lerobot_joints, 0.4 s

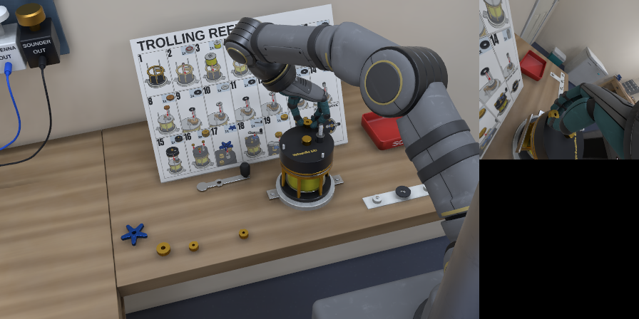R joints -5 55 29 60 -48 100 143, 533 76 963, 0 0 -100, -34 -94 0, 11, tips 13 27 104, 20 50 105, 6 51 104. Torso joints 578. Base. Camera -220 350 1658, 70 -13 -70, -23 -97 -6
{"j1.pos": -4.6, "j2.pos": 54.9, "j3.pos": 29.0, "j4.pos": 59.8, "j5.pos": -47.8, "j6.pos": 100.0, "j7.pos": 142.6, "grip.pos": 13, "thumb_x.pos": 12.8, "thumb_y.pos": 27.3, "thumb_z.pos": 103.9, "index_x.pos": 20.4, "index_y.pos": 50.4, "index_z.pos": 105.2, "middle_x.pos": 5.7, "middle_y.pos": 51.1, "middle_z.pos": 104.4, "t1.pos": 577.6, "forward.pos": 0.0, "left.pos": 0.0, "turn_left.pos": 0.0}

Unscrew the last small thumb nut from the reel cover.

{"j1.pos": 5.2, "j2.pos": 38.3, "j3.pos": 35.6, "j4.pos": 91.1, "j5.pos": -63.1, "j6.pos": 72.2, "j7.pos": 119.0, "grip.pos": 0, "thumb_x.pos": 14.5, "thumb_y.pos": 40.9, "thumb_z.pos": 99.6, "index_x.pos": 18.4, "index_y.pos": 43.4, "index_z.pos": 102.2, "middle_x.pos": 5.5, "middle_y.pos": 46.6, "middle_z.pos": 102.3, "t1.pos": 577.4, "forward.pos": 0.0, "left.pos": -0.2, "turn_left.pos": 0.0}
